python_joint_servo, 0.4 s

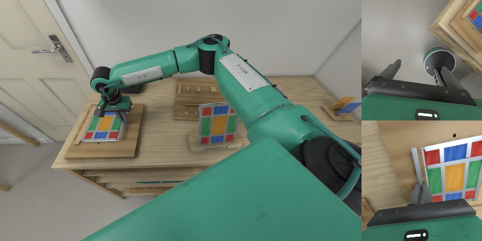R joints 91 15 -100 88 -89 80 -81, 591 10 56, 0 0 -100, 44 90 0, 9. L joints 126 83 -100 127 110 -108 47, 384 402 274, 0 0 -100, 0 -100 0, 110. Torso joints 585. Base. Head -28 52. Camera 121 -33 549, 54 -29 -79, -47 -88 0
right.servo_j([1.587, 0.265, -1.744, 1.543, -1.555, 1.397, -1.405])
right.gripper.move(0.009)
left.servo_j([2.202, 1.446, -1.739, 2.220, 1.920, -1.883, 0.823])
left.gripper.move(0.110)
torso.move(0.585)
base.move(0.000, 0.000, 0.000)
head.move(-0.489, 0.904)

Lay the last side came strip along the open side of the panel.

right.servo_j([1.562, 0.260, -1.759, 1.537, -1.579, 1.375, -1.401])
right.gripper.move(0.000)
